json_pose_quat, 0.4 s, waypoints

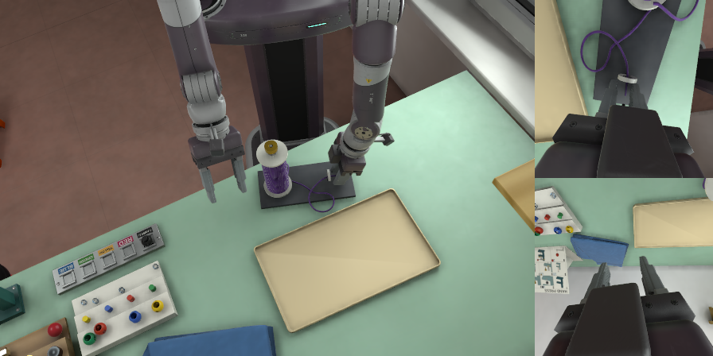R 501 -166 247, 54 3 -84, -31 93 -17, 55. L 380 87 32, 0 -25 -97, -100 -2 0, 26. Base. Camera 972 -35 1089, -50 -5 -87, 9 99 -11
{"right": {"position": [0.501, -0.166, 0.247], "rotation": [0.279, -0.177, 0.943, -0.038], "gripper": 0.055}, "left": {"position": [0.380, 0.087, 0.032], "rotation": [0.087, 0.709, -0.695, 0.088], "gripper": 0.026}, "base": [0.000, 0.000, 0.000]}

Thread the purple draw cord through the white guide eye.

{"right": {"position": [0.500, -0.166, 0.247], "rotation": [0.276, -0.178, 0.944, -0.037]}, "left": {"position": [0.380, 0.086, 0.031], "rotation": [0.085, 0.709, -0.695, 0.088], "gripper": 0.020}}
